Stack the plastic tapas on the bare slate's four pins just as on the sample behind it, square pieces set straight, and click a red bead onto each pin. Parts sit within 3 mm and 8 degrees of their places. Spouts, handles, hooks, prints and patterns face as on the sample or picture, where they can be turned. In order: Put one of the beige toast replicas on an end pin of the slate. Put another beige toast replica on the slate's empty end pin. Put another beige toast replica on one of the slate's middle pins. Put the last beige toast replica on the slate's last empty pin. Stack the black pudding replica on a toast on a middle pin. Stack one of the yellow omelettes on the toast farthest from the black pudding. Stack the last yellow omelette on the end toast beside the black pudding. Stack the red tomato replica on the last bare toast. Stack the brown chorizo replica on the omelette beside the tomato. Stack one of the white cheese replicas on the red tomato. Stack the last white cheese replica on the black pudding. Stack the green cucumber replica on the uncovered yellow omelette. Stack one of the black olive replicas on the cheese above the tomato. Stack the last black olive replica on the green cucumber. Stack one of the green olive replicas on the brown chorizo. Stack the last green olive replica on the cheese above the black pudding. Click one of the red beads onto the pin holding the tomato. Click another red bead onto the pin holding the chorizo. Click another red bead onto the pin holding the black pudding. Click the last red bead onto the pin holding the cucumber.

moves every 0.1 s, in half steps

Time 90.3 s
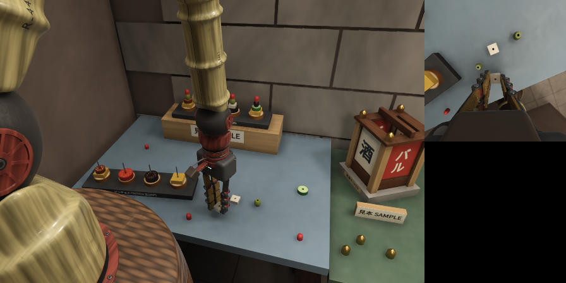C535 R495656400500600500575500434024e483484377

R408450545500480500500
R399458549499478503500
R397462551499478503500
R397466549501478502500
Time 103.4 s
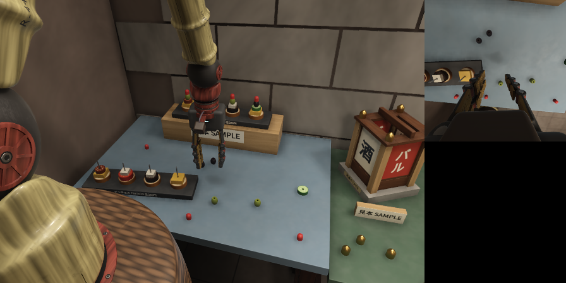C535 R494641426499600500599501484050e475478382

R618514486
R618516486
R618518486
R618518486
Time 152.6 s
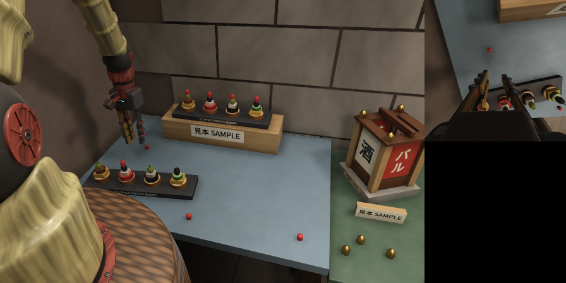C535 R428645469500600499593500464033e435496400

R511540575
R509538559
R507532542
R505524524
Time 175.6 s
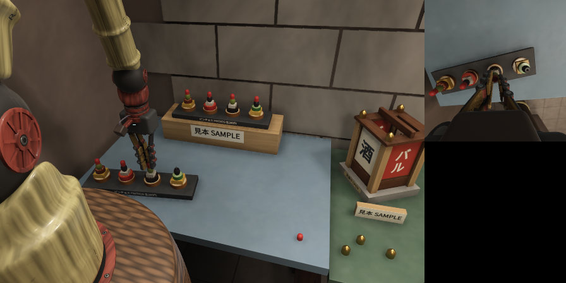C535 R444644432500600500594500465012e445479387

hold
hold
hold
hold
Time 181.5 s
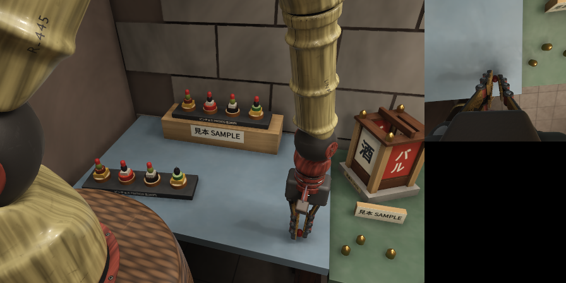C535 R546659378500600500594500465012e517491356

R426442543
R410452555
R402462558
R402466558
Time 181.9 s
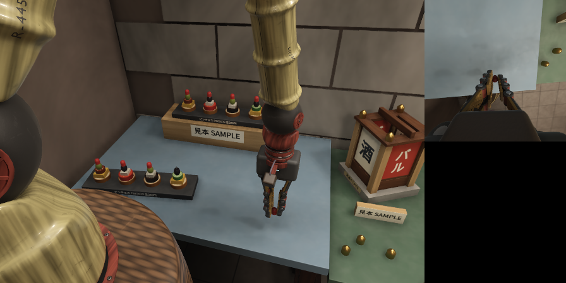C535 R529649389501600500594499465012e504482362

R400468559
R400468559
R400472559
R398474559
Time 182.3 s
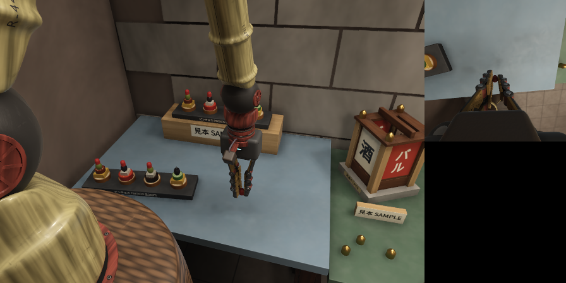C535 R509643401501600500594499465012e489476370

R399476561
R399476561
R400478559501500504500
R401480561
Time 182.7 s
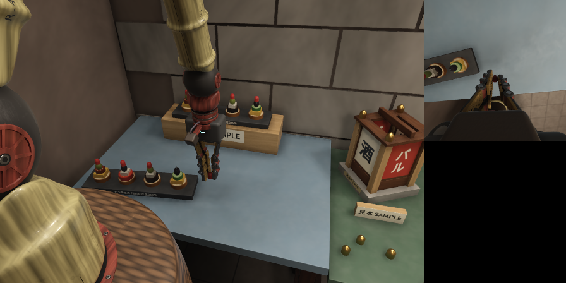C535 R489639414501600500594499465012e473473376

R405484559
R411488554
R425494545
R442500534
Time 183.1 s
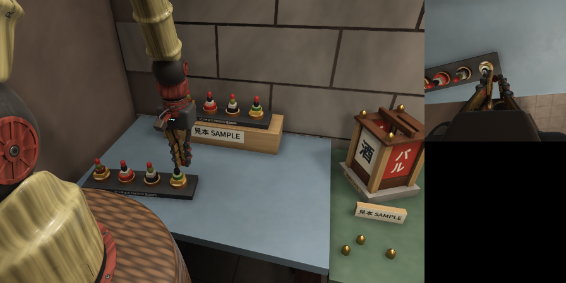C535 R470637425501600500594499465012e461473380

R463504522
R480506510
R494504502
hold
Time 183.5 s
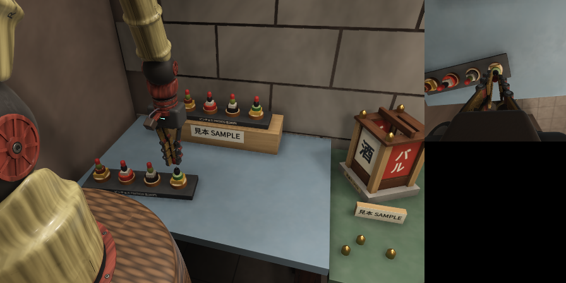C535 R465638428500600500594500465012e458475382

hold
hold
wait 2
R503498497
hold
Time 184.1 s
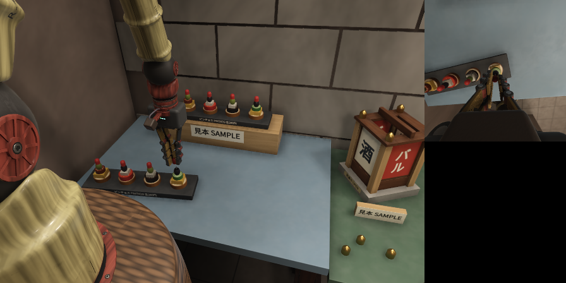C535 R465638428500600500594500465012e458475382

hold
hold
R502502495
R502510495
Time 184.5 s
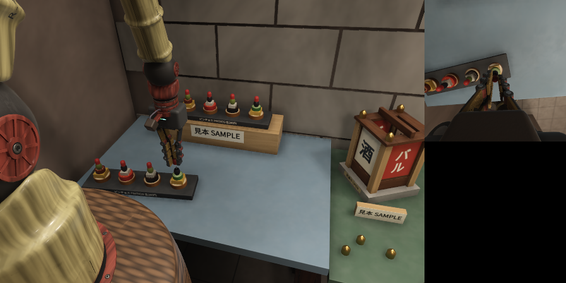C535 R465639428500600500594500465012e458475383

R501514497
R502512499
R502510499
R500512496
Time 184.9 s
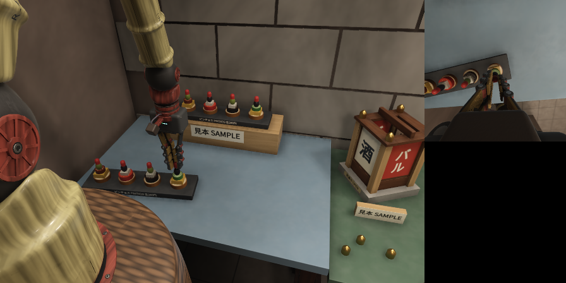C535 R465643428500600500594500465012e459478384

R500510496
R501508497
R501502497
hold
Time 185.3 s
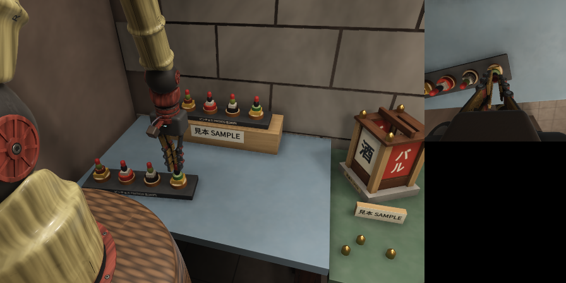C535 R465644428500600500594500465012e459479385

hold
R501498497500500500521
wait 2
R501496497
hold
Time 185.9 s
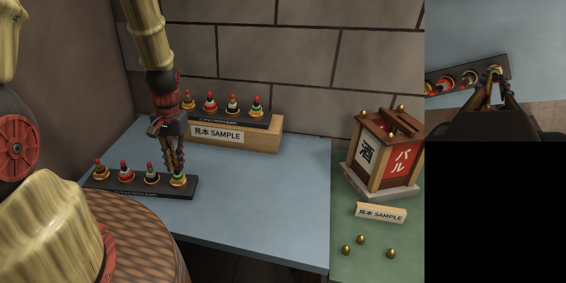C535 R465644428500600500594500465018e459479385

hold
hold
hold
hold
R501490497
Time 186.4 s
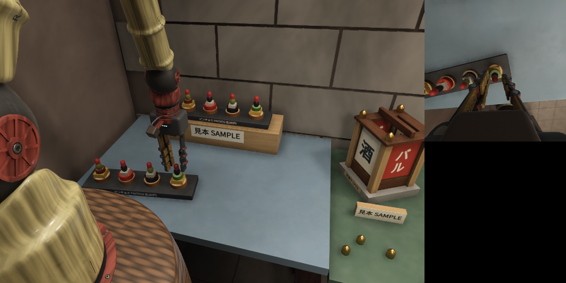C535 R465644428500600500594500465033e459479385

R499482498500500500467
R496472500
R491470499
R494478500
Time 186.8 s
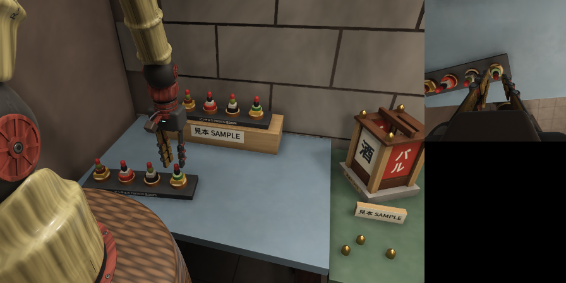C535 R465640428500600500594500465030e458476383

hold
hold
R501498497
hold
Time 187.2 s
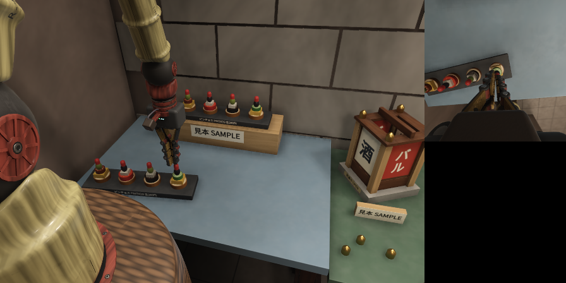C535 R464639429500600500594500465000e457475383

hold
hold
hold
R501502497
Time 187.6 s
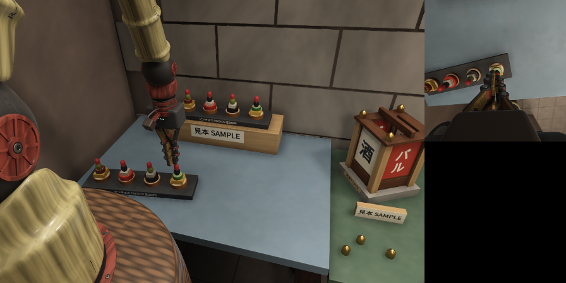C535 R464639429500600500594500465000e457475383

R501508497
R501512497
R499514498
R501516497
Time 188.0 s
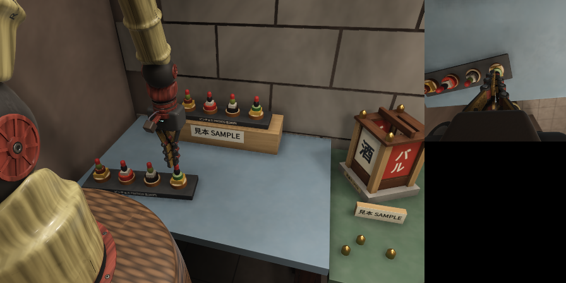C535 R464641429500600500594500465000e457477384

R500524496
R500530496
R500534496
R500536496
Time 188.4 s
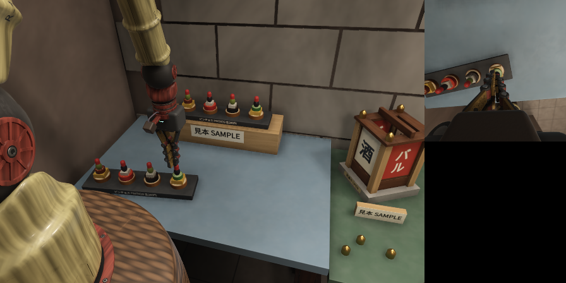C535 R464641429501600500594500465000e457478385

hold
hold
R500520494
R500504494501500502533
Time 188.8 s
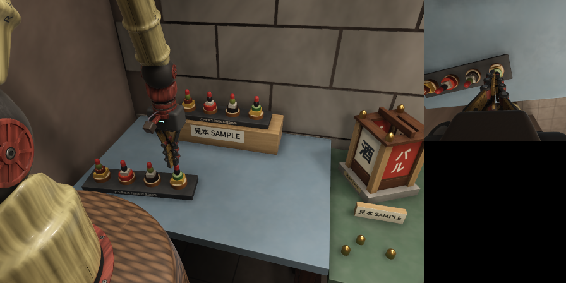C535 R464641429501600500594499465000e457478385

R500492494
R500480494
R499480492
hold
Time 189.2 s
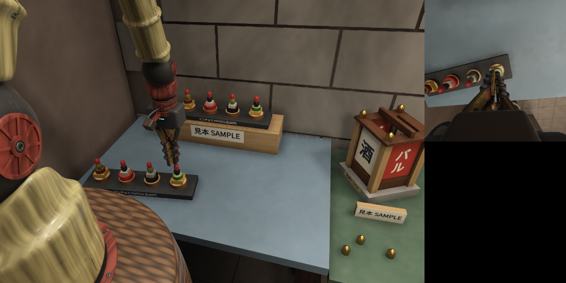C535 R464639429500600500594500465002e457475383

hold
hold
hold
hold
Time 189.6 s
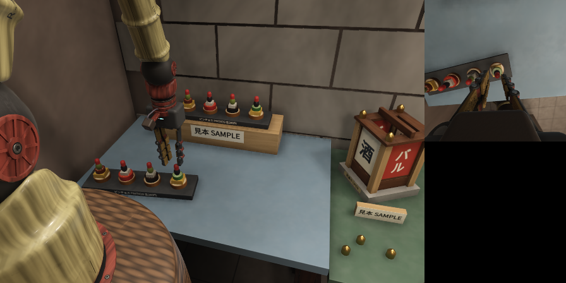C535 R464639429500600500594500465033e457475383

hold
hold
R507498495
R512504493
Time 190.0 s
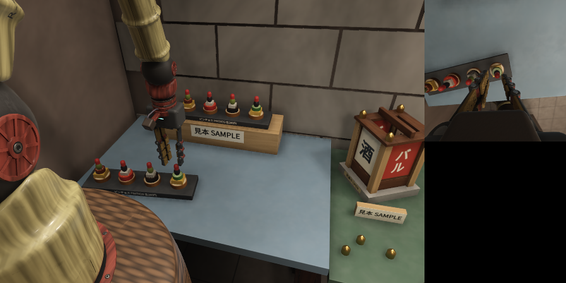C535 R464639429500600500594500465033e457475383

R511514494
R505522496500500500474
R502522499
R499516498
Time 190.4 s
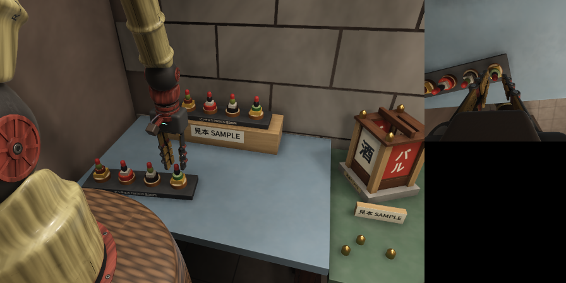C535 R466643428500600500594500465033e459478384

R500508496
hold
R501496497
hold
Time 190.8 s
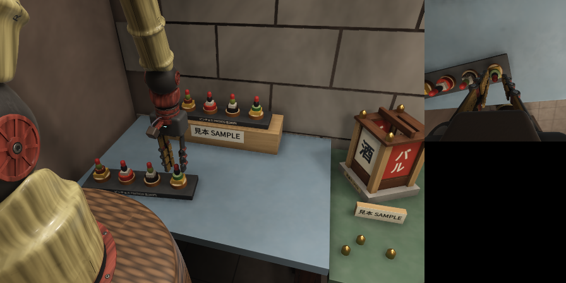C535 R465644428500600500594500465033e459479385

hold
hold
hold
hold
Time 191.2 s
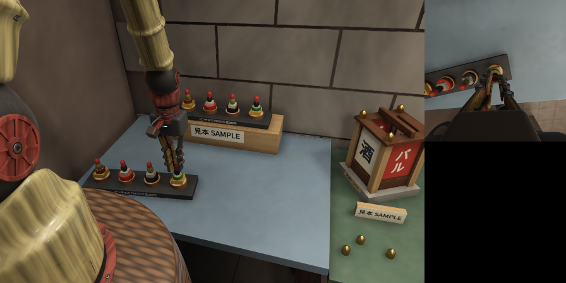C535 R465644428500600500594500465013e459479385

hold
R501494497
hold
R501492497
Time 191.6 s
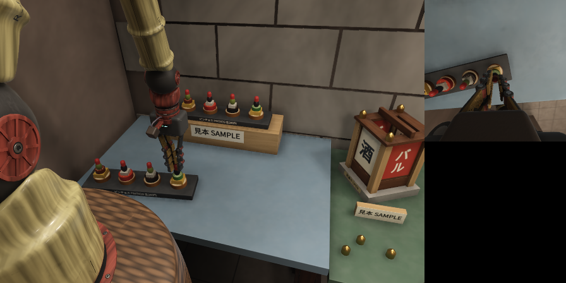C535 R465644428500600500594500465012e459479385

hold
hold
R501494497500500500521
R501496497
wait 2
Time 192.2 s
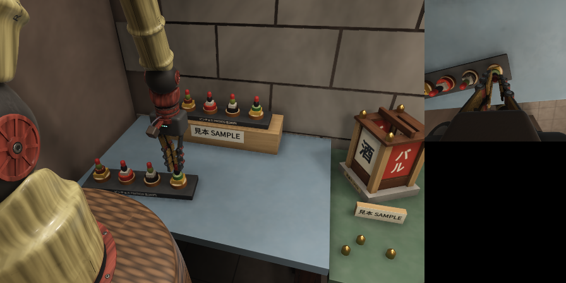C535 R465644428500600500594500465017e458479385

hold
hold
hold
hold
R500484496
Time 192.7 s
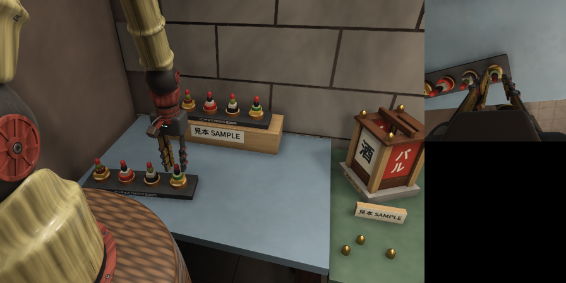C535 R465644428500600500593500465033e459479385

R500468496500500500540
R500438494500500500540
R499418485500500500540
R497406475500500500540
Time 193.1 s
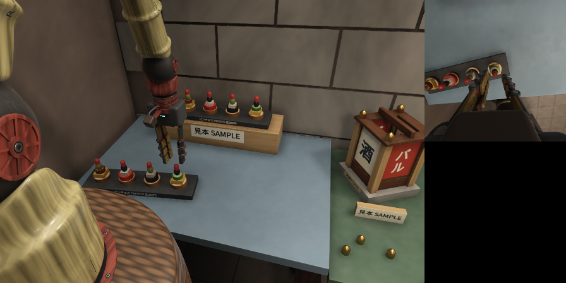C535 R465634427500600500594500465033e457470379

R494412462500500500540
R493426460500500500540
R495444463498500501540
R499462475498500501538
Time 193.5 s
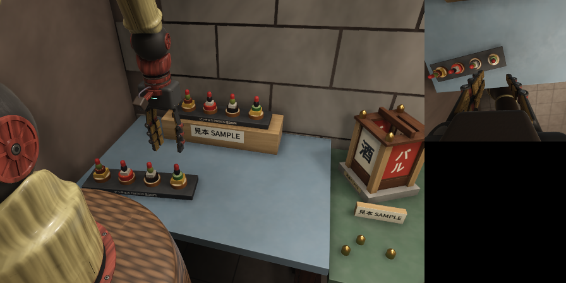C535 R464618420501600501594500465061e456458368

R501476485
hold
hold
hold
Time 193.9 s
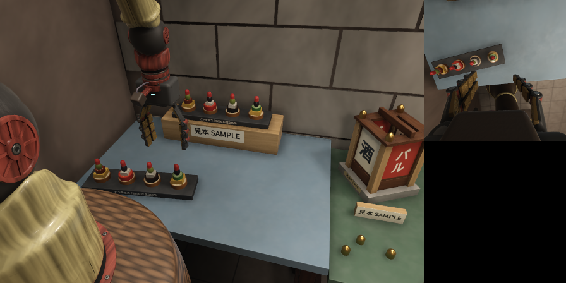C535 R464616418500600500594500465090e455456366

R500496496
hold
hold
hold
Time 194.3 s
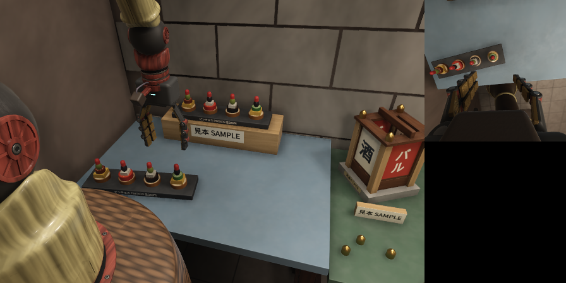C535 R464616418500600500594500465090e455456366

hold
hold
hold
hold
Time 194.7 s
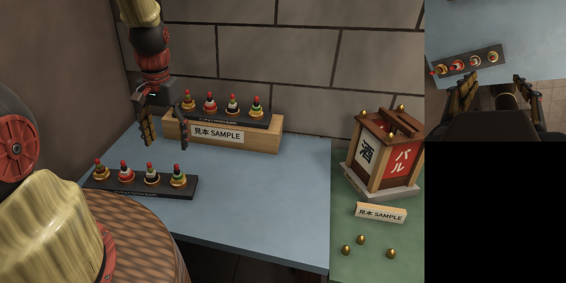C535 R464616418500600500594500465090e455456366

hold
hold
hold
hold
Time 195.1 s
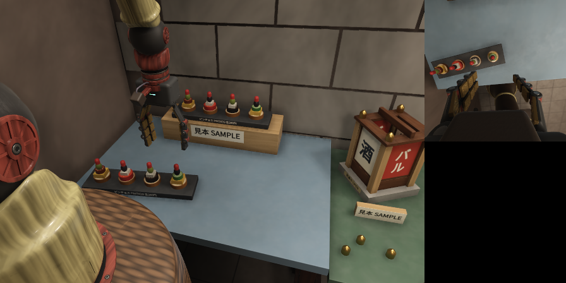C535 R464616418500600500594500465090e455456366

done
